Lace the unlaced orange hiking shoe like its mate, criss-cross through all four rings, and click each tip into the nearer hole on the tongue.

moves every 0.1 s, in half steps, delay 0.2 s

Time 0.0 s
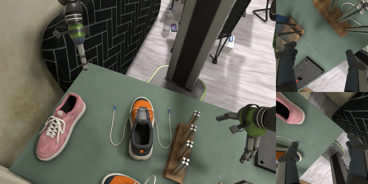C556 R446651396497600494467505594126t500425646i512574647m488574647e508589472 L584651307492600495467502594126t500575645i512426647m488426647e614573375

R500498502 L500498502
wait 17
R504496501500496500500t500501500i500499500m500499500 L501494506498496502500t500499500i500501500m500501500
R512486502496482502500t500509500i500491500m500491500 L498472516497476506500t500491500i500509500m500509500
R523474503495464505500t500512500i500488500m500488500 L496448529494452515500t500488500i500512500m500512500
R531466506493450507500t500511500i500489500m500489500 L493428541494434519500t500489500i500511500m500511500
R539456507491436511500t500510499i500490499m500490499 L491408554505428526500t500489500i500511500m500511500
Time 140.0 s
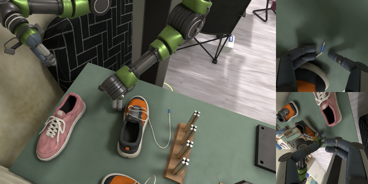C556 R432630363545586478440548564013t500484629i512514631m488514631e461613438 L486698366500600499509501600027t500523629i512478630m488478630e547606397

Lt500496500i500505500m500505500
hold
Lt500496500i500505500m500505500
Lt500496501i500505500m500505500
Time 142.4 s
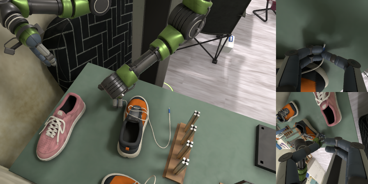C556 R432630363545586478440548564013t500484629i512514631m488514631e461613438 L486696366500600499509501600000t500508628i512493631m488495631e548607398

hold
hold
hold
hold
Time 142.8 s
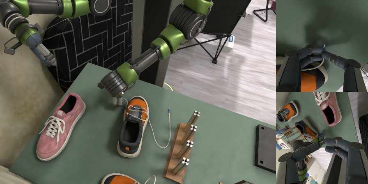C556 R432630363545586478440548564013t500484629i512514631m488514631e461613438 L486693366500600499509501600000t500508628i512494631m488496630e549607399

hold
hold
hold
hold
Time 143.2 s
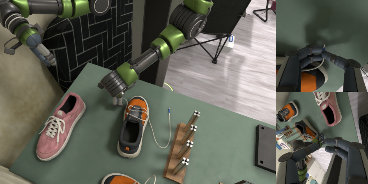C556 R432630363545586478440548564013t500484629i512514631m488514631e461613438 L486693366500600499509501600000t500508628i512494631m488496630e549607399

hold
hold
L500502502500528500500
L497504504500558500500
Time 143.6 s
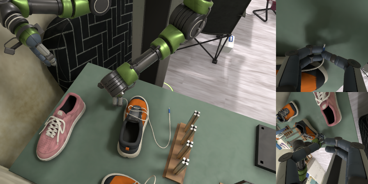C556 R432630363545586478440548564013t500484629i512514631m488514631e461613438 L486693366500600499509501600000t500508628i512494631m488496630e549607399

L495506507500578500500
L495506509500584500500
L497506508500580500500
L497508508500570500500
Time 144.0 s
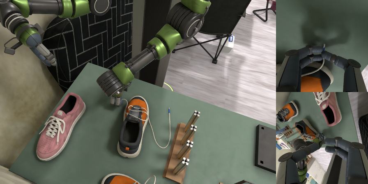C556 R432630363545586478440548564013t500484629i512514631m488514631e461613438 L485694367499600499534501594000t500508628i512494631m488496630e545606397

L499512506500548498500
L501516504
L502514502
hold
